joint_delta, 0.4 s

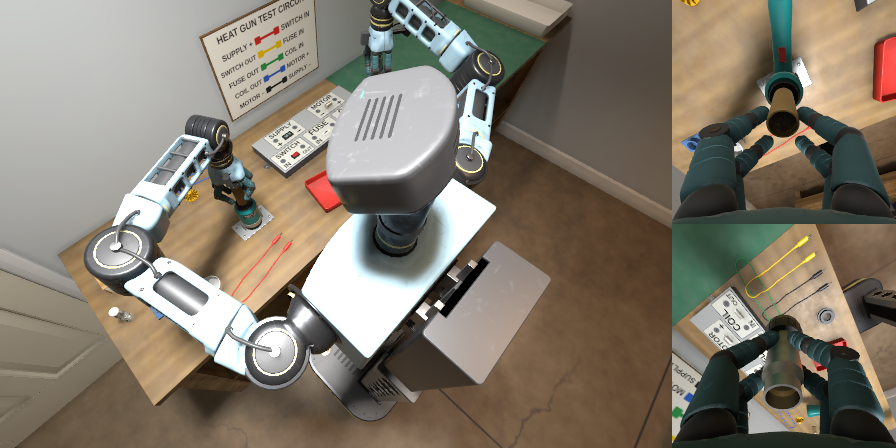R joints 102 70 -82 77 90 -110 -140, 477 -476 302, 0 0 -100, -84 54 0, 7, tips 19 -12 129, 19 11 129, -19 11 129, -19 -12 129. L joints 100 22 -99 85 -80 85 -56, 503 56 193, 0 0 -100, -47 -88 0, 27, tips 19 20 131, 19 -23 132, -19 -20 131, -19 21 131. Torso joints 722. Base. Camera -34 214 887, 35 -35 -87, -72 -70 -1

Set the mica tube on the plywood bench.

R500500500500500500500493t499509496i502483491m502484492r502518490 L515499510496512518499484t500493498i500510497m500507497r500492498 B500500500
